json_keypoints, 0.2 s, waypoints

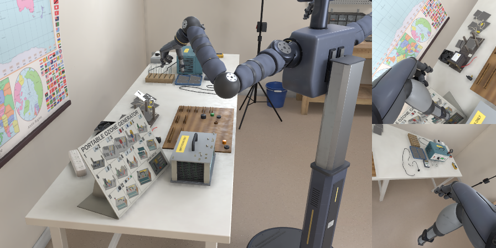R 361 -411 545, 0 0 -100, 100 0 0, 96, tips 15 -12 123, 21 106 124, 4 106 125, -13 107 122, -28 104 102. L 388 529 434, 4 2 -100, -95 -29 -4, 68, tips 15 11 123, 15 -100 125, 6 -43 75, -10 -40 66, -22 -39 60. Base. Camera -927 1446 909, 72 -55 -42, -60 -80 0
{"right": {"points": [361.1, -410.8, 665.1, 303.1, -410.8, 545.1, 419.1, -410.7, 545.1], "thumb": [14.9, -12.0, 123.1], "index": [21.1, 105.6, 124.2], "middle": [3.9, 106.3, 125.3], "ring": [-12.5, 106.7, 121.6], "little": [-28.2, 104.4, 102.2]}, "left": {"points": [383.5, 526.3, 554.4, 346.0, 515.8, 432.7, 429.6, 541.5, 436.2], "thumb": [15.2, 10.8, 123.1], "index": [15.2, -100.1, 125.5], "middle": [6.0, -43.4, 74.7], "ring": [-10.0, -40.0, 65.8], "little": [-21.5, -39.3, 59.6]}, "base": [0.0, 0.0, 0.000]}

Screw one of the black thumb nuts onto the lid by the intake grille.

{"right": {"points": [361.3, -410.8, 665.1, 303.2, -410.7, 545.1, 419.2, -410.7, 545.1]}, "left": {"points": [391.2, 508.1, 555.2, 363.8, 500.5, 434.0, 427.0, 520.5, 436.7], "thumb": [15.1, -5.7, 123.8], "index": [15.2, -90.3, 125.1], "middle": [5.8, -43.1, 74.6], "ring": [-10.1, -39.9, 65.8], "little": [-21.5, -39.4, 59.4]}}
